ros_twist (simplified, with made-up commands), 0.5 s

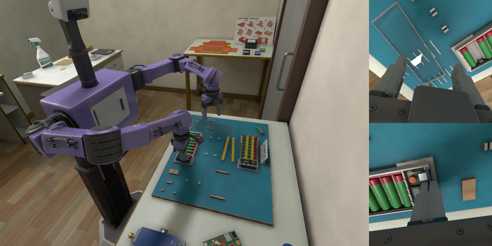R 422 59 53, 0 0 -100, 14 -99 0, 1. L 466 321 131, 0 1 -100, -64 -76 -1, 73. Base. Camera 730 -516 723, -36 72 -59, 91 42 -5

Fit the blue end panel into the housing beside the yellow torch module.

right_twist: {linear: {x: 0.000, y: 0.000, z: -0.010}, angular: {x: 0.00, y: 0.00, z: 0.00}}
right_gripper: {position: 0.000}
left_twist: {linear: {x: 0.000, y: 0.000, z: 0.000}, angular: {x: 0.00, y: 0.00, z: 0.00}}
left_gripper: {position: 0.073}
cmd_vel: {linear: {x: 0.000, y: 0.000}, angular: {z: 0.000}}
